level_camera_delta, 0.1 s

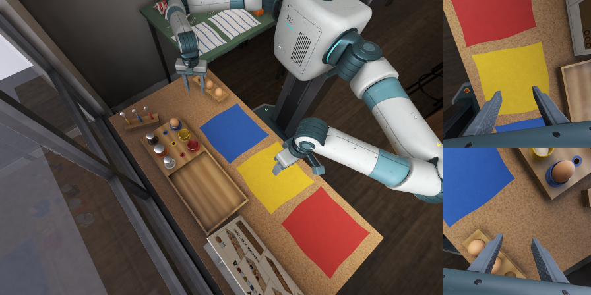R -132 781 680, -1 100 -1, -99 -1 10, 62. L 230 726 259, -1 100 1, -85 0 -52, 66. Base. Camera 892, 0 91 42, 100 1 0

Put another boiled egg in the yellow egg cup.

R533505552501500499500 L500500500500500500500 B500500500
